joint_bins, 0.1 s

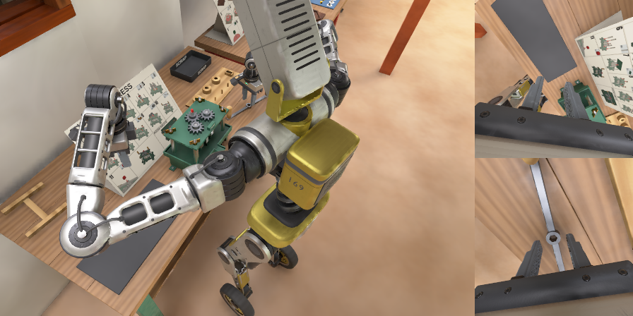R joints 93 56 -125 92 -89 58 -50, 442 -335 44, 0 0 -100, 100 -7 0, 42. L joints 77 75 -53 123 -78 112 109, 331 320 306, 0 0 -100, 87 -49 0, 34. Torso joints 452. Base. Camera -220 503 975, 39 -47 -79, -72 -69 5

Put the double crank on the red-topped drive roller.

128 128 128 128 128 128 128 97 128 128 128 128 128 128 128 80 128 128 128 128
